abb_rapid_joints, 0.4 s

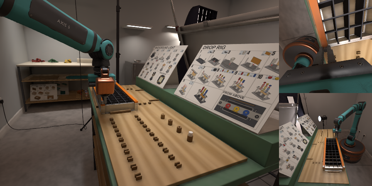R joints -30 -6 115 0 70 130, 513 260 74, 0 0 -100, 98 -18 0, 12. Camera 314 -360 299, 52 81 -27, 85 -53 5
MoveAbsJ [-29.9,-5.7,114.9,0.0,70.4,130.1], vmax, fine, tool0;
g_MoveTo 12.1;

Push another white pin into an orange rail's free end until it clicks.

MoveAbsJ [-29.9,-5.8,114.7,0.1,70.9,130.1], vmax, fine, tool0;
g_MoveTo 28.1;
